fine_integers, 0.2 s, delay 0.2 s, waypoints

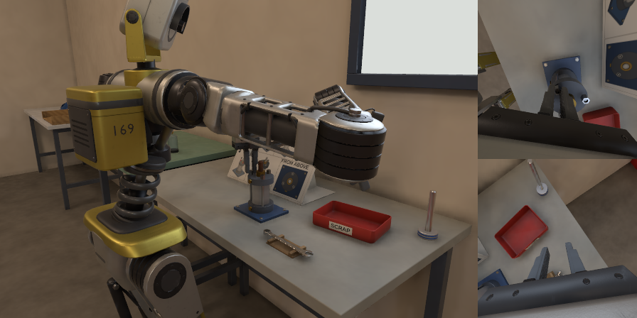R 362 -375 199, 37 -18 -91, -44 -90 0, 32. L 385 12 143, 0 0 -100, 89 -46 0, 12. Base. Camera -364 -765 473, 64 72 -26, 74 -67 -2
36211,-37542,19886,29069,-6716,6193,3245,38454,1217,14322,-26863,-16256,-19,1219,0,0,0

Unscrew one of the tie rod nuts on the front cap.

36173,-37533,19940,29115,-6660,6148,3245,38405,1218,14341,-25313,-18575,-22,2089,28,-2,-6
